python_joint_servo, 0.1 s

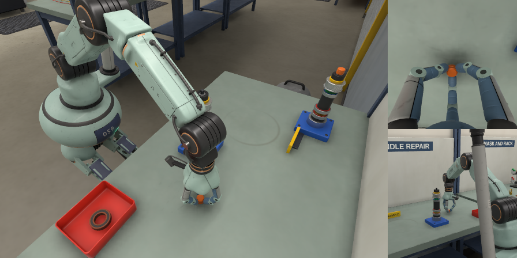R joints 16 41 71 4 58 -79, 567 -164 26, 0 0 -100, 47 88 0, 17, tips 0 -17 146, 14 8 145, -14 8 145. Torso joints 162. Base. Camera 708 -458 597, -35 64 -68, 88 48 0
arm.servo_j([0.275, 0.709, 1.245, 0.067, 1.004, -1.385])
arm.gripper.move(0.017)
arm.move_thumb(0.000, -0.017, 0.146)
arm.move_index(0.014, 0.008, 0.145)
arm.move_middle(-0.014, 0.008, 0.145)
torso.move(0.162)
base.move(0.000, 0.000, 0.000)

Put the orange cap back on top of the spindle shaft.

arm.servo_j([0.274, 0.657, 1.233, 0.064, 1.069, -1.380])
arm.gripper.move(0.003)
arm.move_thumb(0.000, -0.012, 0.143)
arm.move_index(0.008, 0.004, 0.142)
arm.move_middle(-0.007, 0.004, 0.142)
